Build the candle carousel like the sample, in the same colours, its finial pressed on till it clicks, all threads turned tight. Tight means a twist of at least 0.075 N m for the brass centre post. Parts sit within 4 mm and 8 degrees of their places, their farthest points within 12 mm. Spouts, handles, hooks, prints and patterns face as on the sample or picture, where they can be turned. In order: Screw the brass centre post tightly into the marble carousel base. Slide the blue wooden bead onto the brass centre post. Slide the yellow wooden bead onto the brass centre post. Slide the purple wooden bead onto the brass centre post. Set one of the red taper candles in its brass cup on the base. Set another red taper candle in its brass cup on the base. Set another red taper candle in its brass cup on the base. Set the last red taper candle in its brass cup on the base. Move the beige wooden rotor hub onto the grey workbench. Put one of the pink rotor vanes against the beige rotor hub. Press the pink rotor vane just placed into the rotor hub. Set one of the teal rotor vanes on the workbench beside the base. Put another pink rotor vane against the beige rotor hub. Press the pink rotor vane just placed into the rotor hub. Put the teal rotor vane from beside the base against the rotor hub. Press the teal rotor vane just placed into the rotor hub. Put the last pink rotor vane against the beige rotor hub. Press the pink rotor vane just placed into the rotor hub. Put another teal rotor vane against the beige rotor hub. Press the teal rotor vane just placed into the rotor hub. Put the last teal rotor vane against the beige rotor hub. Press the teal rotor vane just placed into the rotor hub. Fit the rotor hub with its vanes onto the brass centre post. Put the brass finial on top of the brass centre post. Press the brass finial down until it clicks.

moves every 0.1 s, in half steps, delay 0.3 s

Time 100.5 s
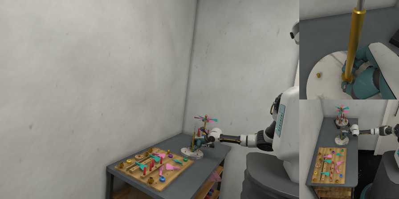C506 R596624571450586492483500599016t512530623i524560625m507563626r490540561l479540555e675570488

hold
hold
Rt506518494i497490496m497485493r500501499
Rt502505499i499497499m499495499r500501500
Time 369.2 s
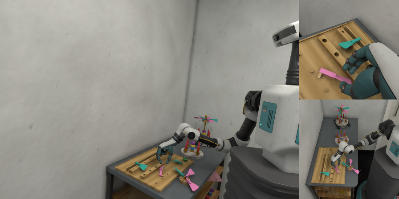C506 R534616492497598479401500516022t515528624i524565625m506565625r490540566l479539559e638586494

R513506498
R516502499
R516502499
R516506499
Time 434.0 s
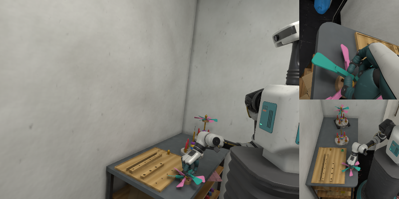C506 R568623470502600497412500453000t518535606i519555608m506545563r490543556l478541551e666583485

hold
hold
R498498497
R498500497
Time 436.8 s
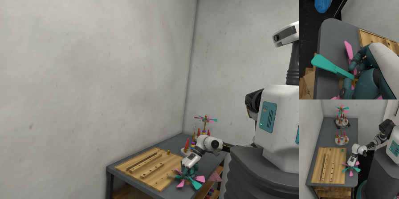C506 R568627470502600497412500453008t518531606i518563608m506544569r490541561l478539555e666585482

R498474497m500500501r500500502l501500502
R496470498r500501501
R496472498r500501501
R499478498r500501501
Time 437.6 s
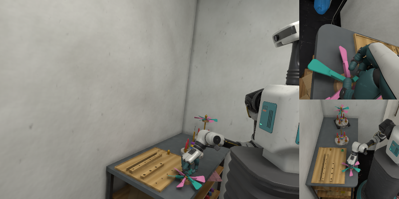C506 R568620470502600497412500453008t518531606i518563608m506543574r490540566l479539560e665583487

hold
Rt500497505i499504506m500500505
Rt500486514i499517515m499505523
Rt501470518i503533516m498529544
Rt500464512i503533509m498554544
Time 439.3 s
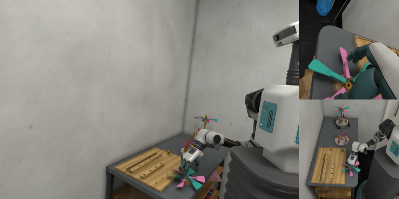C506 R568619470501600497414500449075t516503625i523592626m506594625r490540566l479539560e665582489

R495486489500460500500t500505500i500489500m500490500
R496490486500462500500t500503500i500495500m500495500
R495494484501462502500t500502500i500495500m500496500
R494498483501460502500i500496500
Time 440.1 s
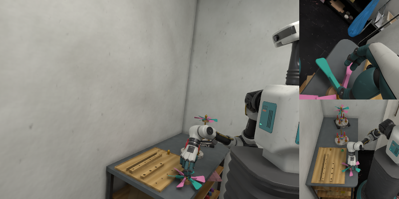C506 R567616466501600499452500412043t515518624i524576626m506574625r490540566l479539560e653581498

R498506494500480500500r500500501l500500501
R498504497500488500500
R499500498500494500500
hold
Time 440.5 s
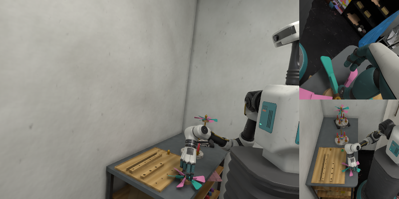C506 R566618465500600500473500404039t515520624i524574625m506573625r490540566l478538560e647585494

hold
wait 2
R498508497
R498518494
R498520494
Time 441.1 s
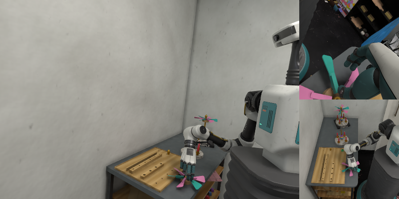C506 R566619465500600500478500403040t515520624i524574625m506574625r490540566l478539560e646586493

R498514497502500499500
R497510499t499499500
hold
R498506501
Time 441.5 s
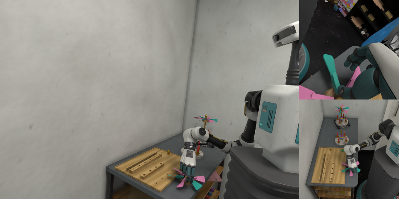C506 R566621464500600500477500403039t516520624i524574625m506574625r490540566l478539560e646587490

Rt498497501
hold
hold
Rt498498500
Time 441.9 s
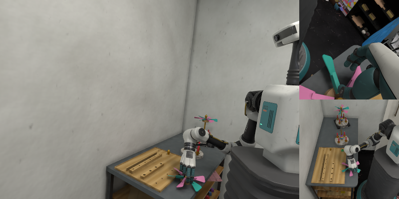C506 R566622464500600501477501403038t516521624i524574625m506574625r490540566l478539560e645588489

hold
hold
R497508499t498500500
R497512499
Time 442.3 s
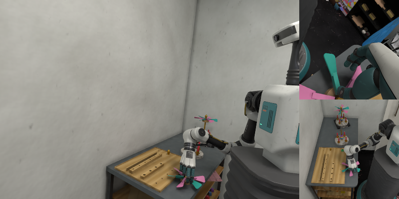C506 R566622464500600501477501403041t515518625i524574625m506574625r490540566l478539560e645588489

R497516499t498501500
R499520498t498502500
R498526497
R497528499t498502500
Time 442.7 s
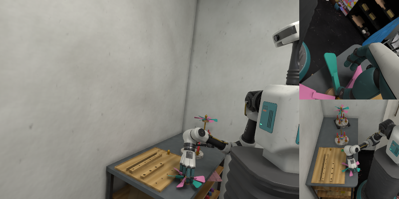C506 R566623464500600501477501403042t515517624i524574625m506574625r490540566l478539560e645588489

R497524499t498502501
Rt498502501
hold
Rt497502501
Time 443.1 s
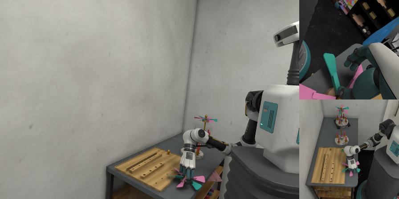C506 R566624464500600502477502403041t516518624i524574625m506574625r490540566l478539560e645589487

R499522498
R501516497
R500508500t496502500
R498490508493494500500
R497474521494486502500t497496500i500506500m500505500
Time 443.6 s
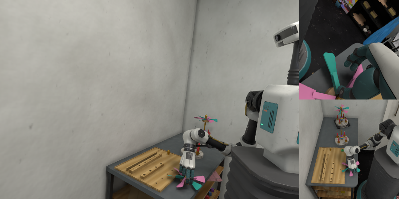C506 R566624464500600503477503403040t516519624i524574625m506574625r490540566l478539560e644589486

R497468535497478502500t500482500i500517500m500517500
R497474543498474501500t502482500
R496488538498478501500
R497498528500486500500
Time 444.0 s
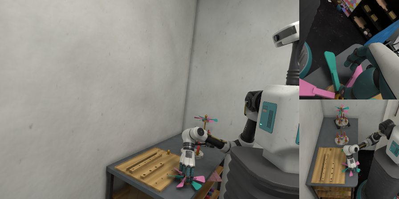C506 R566621467501600501482501402040t512520625i524575625m506575625r490540566l478539560e644586493

R497500514500492500500
Ri500501500
R499498498
hold
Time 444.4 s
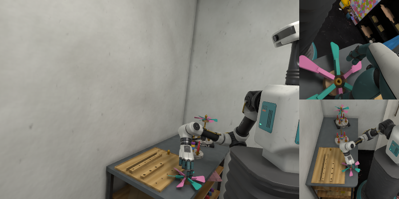C506 R565619475500600500497500400073t514503625i524591625m506591625r490540566l478539560e641579505

hold
hold
R501500497
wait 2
R501498497
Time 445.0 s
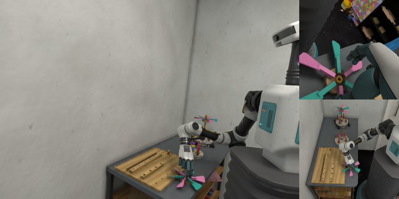C506 R565619476500600500498500400075t514502625i524591625m506591625r490540566l478539560e640579506

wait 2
R499506498
R499516498
R499528498
R501534497
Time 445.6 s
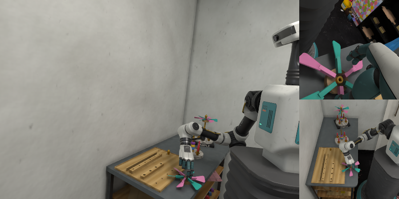C506 R565619476500600500498500400075t514502625i524591625m506591625r490540566l478539560e641579505

R501534497
R499532498t501503500i500497500m500498500
R499522498t501504500i500498500l501500499
R499512498t500502500i500498500m500498500l501500500
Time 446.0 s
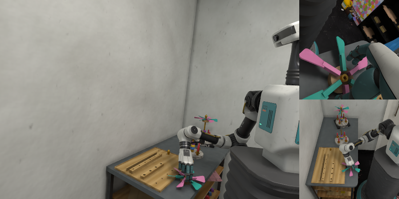C506 R565626476500600500498500400075t514502625i524591625m506591625r490540566l478539560e641582501

Rt500504500i500498500m500497500
R499500498t500500499i500499500m500499500
Rt500499500
Rt500504500i500495500m500495500
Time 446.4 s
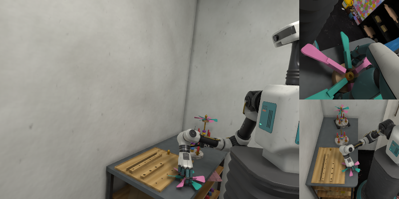C506 R565630476500600500498500400070t515505625i524589625m506589625r490540566l479539559e641584498

Rt500506500
Rt500505500m500495500
Rt500505500i500495500m500495500
Rt500504500i500495500m500495500
Rt500504500i500495500m500495500
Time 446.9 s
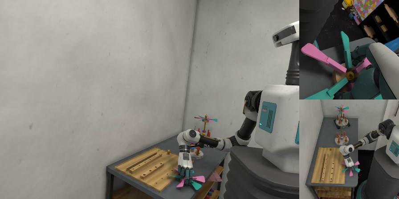C506 R565630476500600500498500400061t515509624i524585625m506585625r490540566l479539560e641584497

Rt500501500i500499500m500499500
Rt500506500i500498500m500498500r500500499l500500499
Rt500510499i500497500m500496499r500500497l500500497
Rt501512499i500496500
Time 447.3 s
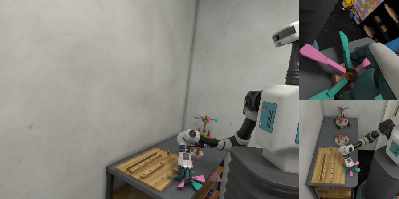C506 R565630476500600500498500400055t515511624i524580626m506580626r490540566l479539560e641584497

Rt501512499i499494500m500494499r500500497
Ri499493499m500493499r500500497l501501497
hold
Ri500494499r500500497
Rr500500497l500500498
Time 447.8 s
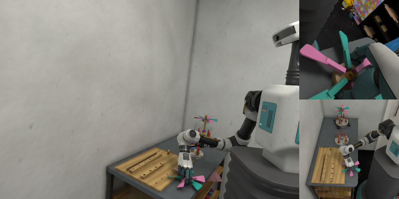C506 R565630476500600500498500400052t515513624i524580626m506580625r490540563l479539557e641584497

hold
R499496498r500501497l500500498
R501488497
R501474497499504498500
R499464498499508498500t501512499r499501499l500501499
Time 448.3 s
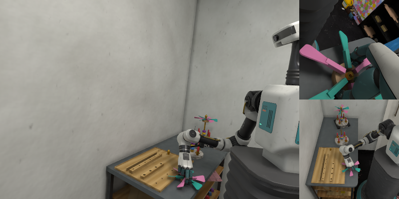C506 R565630476500600500498500400052t515513624i524579625m506580625r490540559l479540553e641584497

R499460498500510500500
R499462498500508500500
R501468497500508500500r500502499l500501499
R499478496
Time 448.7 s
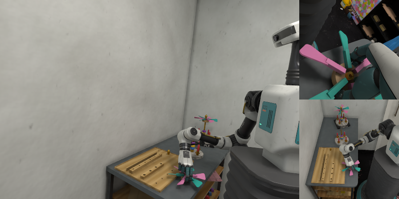C506 R565626476500600500496500400052t515513624i524579625m506580625r490541557l479540552e641582501

hold
hold
hold
B499501495
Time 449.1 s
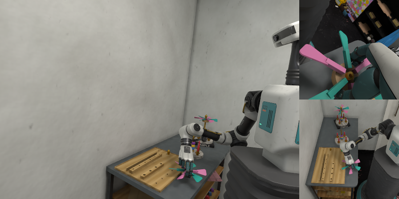C506 R566620476500600500490500400052t515513624i524579625m506580625r490543556l478542551e643578507

B496504482
B492509464
B489512449
B487514440
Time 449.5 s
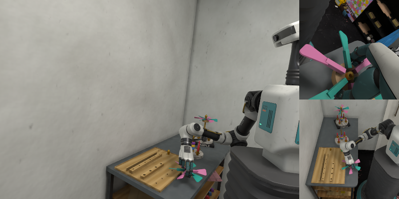C506 R566620476500600500490500401052t515513624i524579625m506580625r490543556l478542551e643578506

R502496496 B486515438
B488514445
B491510457
B495506475
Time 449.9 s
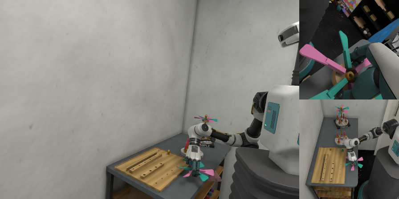C506 R579620480500600500476500403052t515513624i524579625m506580625r490543556l478542551e660578499

hold
hold
hold
hold
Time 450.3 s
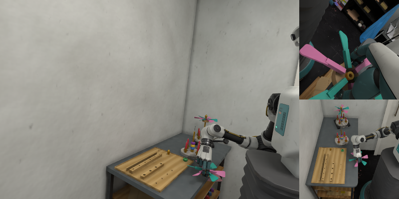C506 R593619481500600500464500407052t515513624i524579625m506580625r490543556l478542551e675578491

hold
R494486499500502500500
R487472509500506500500
R475454524500510500500
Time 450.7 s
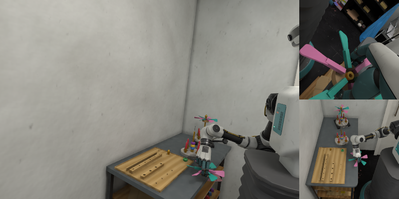C506 R592620482500600499464500407052t515513624i524579625m506580625r490543556l478542551e675578491

R466438536500514500500
R462424551500516500500
R464416562500518500500
R468416571500520500500
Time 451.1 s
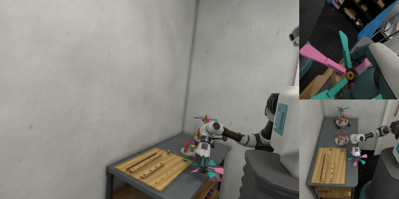C506 R589615484500600500460500408052t515513624i524579625m506580625r490543556l478542551e673575495

R473420580500518500500
R479424588500518500500
R484428592500518500500
R488434596501516502500
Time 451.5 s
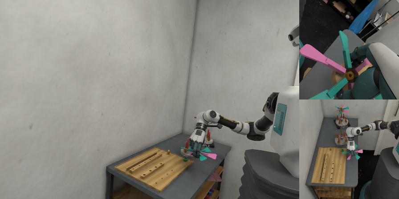C506 R582598497500600500449500414052t515513624i524579625m506580625r490543556l478542551e670560510

R494438597503516501500
R501442600502516499500
R506446601500514500500
R510450603500512500500
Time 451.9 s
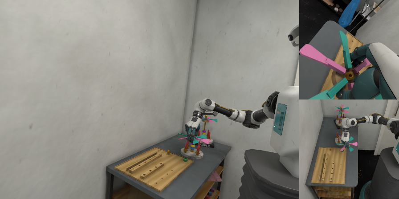C506 R578584517500600499438499421052t515513624i524579625m506580625r490543556l478542551e667545519

R516454604502512499500
R523462602502512499500
R533468602502512499500
R544478593502512499500
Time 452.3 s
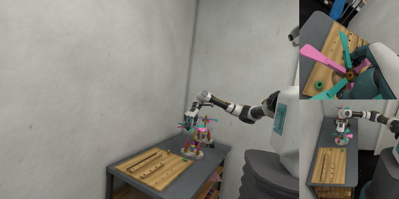C506 R579572539499600499430499429052t515513624i524579625m506580625r490543556l478542551e662540522

R551490579502510499500
R548502559502506499500
R540508539502504499500
R524510518
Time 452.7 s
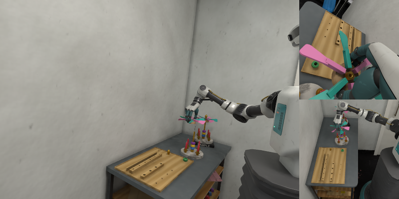C506 R586566561500600499424499435052t515513624i524579625m506580625r490543556l478542551e655538523

R512508504
hold
hold
hold
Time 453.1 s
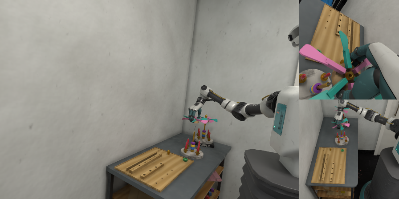C506 R594568571500600499422499438052t515513624i524579625m506580625r490543556l478542551e653536524

hold
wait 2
R503494493
hold
hold
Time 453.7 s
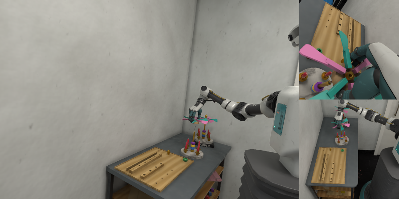C506 R594569571500600500422500438052t515513624i524579625m506580625r490543556l478542551e654536524

hold
R504510495501502502500
R508524495501504502500
R510524493
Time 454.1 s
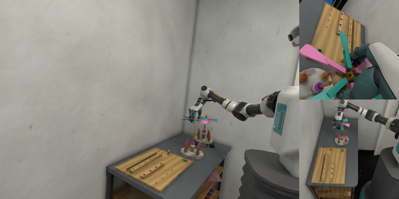C506 R595568571500600500422500438052t515513624i524579625m506580625r490543556l478542551e654536524

R506516494501502502500
R502506496
hold
hold
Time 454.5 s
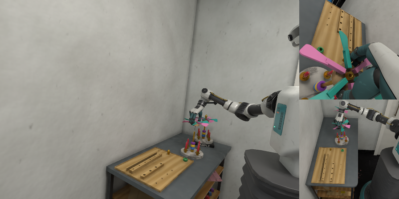C506 R596573571499600500421500439052t515513624i524579625m506580625r490543556l478542551e658536524

hold
R499498496
hold
R499502496
R501504497
R501504497
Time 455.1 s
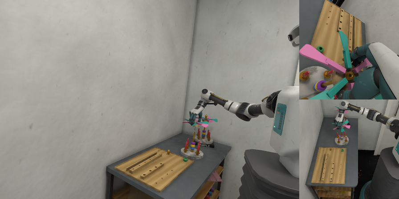C506 R596574571499600501420500440052t515513624i524579625m506580625r490543556l478542551e659536523

R501502494
R501500494
hold
hold
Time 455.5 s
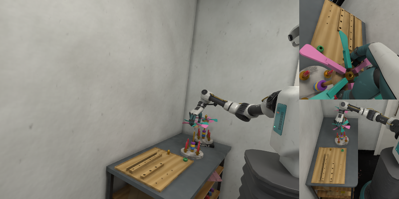C506 R595575571499600501420500440052t515512624i524579625m506580625r490543556l478542551e658537523

hold
R502504496498500501500
R502512496
R499522496
R499528496499498503500
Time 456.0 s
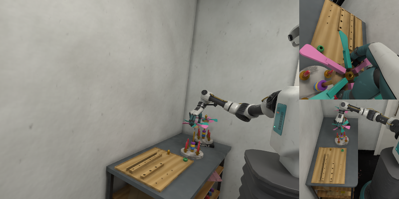C506 R595576571499600501420500440052t515512624i524579625m506580625r490543556l478542551e659537523

R501528494
R502524496
R502516496
R499508496
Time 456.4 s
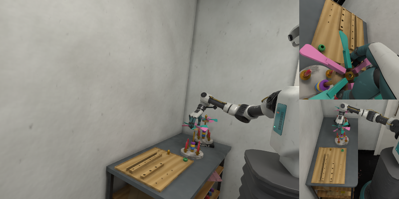C506 R595582571497600499421498439052t515512624i524579625m506579625r490543556l478542551e658539523

hold
hold
Rt501509499i500497500m500496499
Rt501503500i500499500m500498500
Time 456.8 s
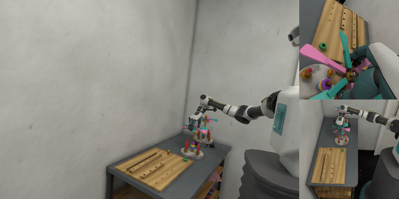C506 R595585571497600499421497439052t515512624i524579625m506579625r490543556l478542551e657540522

Rt500499500i500501500m500501500
Rt500497500i500503500m500503500
Rt500495500i500505500m500505500
Rt500487500i500514500m500514500r500498504l500498504
Rt500490500i500511500m500511500r500499504l500499503
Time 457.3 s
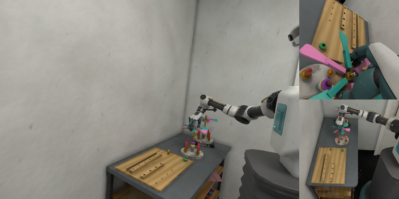C506 R595585571497600499421497439055t516511624i524580625m506580626r490543556l478542551e657540522

R501496494t500494500r500498507l501498506
Rl501499502
Rr500500504l500500502
Rr500500502l500500502
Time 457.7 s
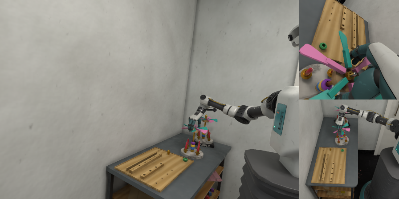C506 R595585571497600499421497439078t516500625i524592626m506593626r490542559l478540554e657540522

Rr500500502
R498494494r500500502
Rr500500502l501500502
R497494492
R497494492
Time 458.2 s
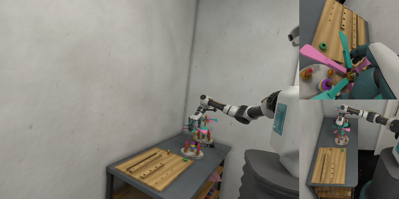C506 R595585571497600499421497439078t515500625i524593625m506593626r490541565l478540558e657540522

R497492492
R498486494
R499476496
R496464493501504502500
